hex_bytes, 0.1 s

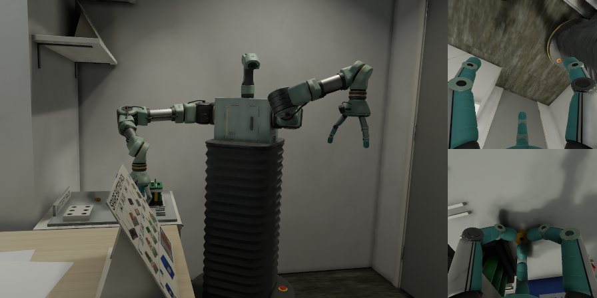R -341 452 1516, 0 100 0, -86 0 51, 19, tips 0 -18 131, 15 8 132, -15 8 131. L 471 136 1329, 0 100 0, -93 0 36, 142, tips 0 82 147, 71 -41 147, -71 -41 147. Base. Camera 470, 0 13 99, 100 -3 0

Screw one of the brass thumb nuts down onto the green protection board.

80280075B800800800F8B800800800800800800800800800800800800800800800000800800800800800800800800800800800800
